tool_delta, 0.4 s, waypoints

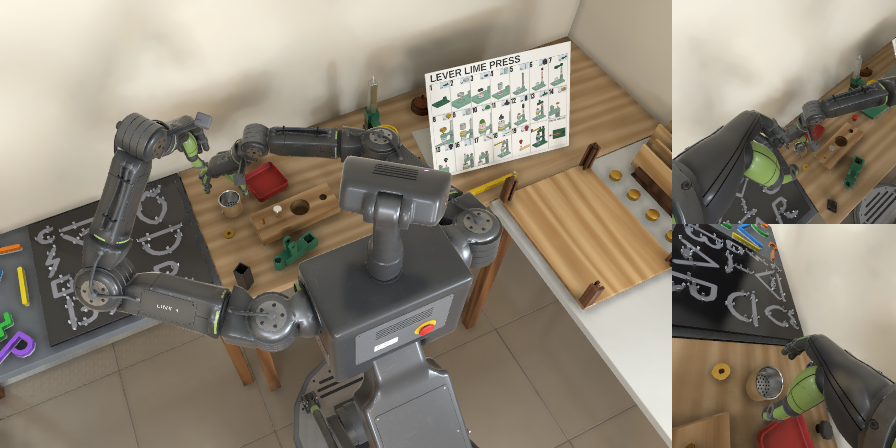R -323 1219 934, -1 100 1, -99 -1 17, 87, tips 16 -4 125, 24 97 126, 6 98 125, -10 40 66, -22 39 60. L -295 898 774, 25 97 5, 15 1 -99, 35, tips 16 -21 125, 21 -72 125, 5 -72 125, -13 -72 122, -27 -75 109. Base. Camera 1309, -2 83 56, 100 3 0

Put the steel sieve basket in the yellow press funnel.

R500499528500501500488t499506500i500494500m500491500r500500500l501500500 L500500500500500500501t500500500i500499500m500500500r500500500l500500500 B500500500
